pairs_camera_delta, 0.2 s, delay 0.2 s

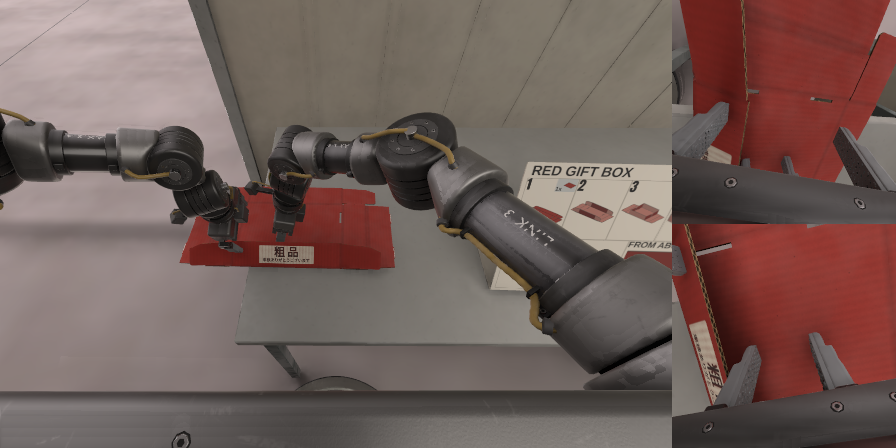R -144 20 757, -26 55 79, 0 -82 57, 51. L -239 5 717, 1 28 96, 1 -96 28, 110. Base. Head 0 55. Camera 1447, 0 -58 -82

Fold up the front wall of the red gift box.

R: position x=+0 y=+4 z=+7 rotation rx=+0.0 ry=+0.1 rz=-0.1 grip=-1 | L: position x=-1 y=+2 z=+1 rotation rx=+1.0 ry=-0.1 rz=-0.1 grip=+1 | base forward=+0 left=+0 turn_left=+0.0
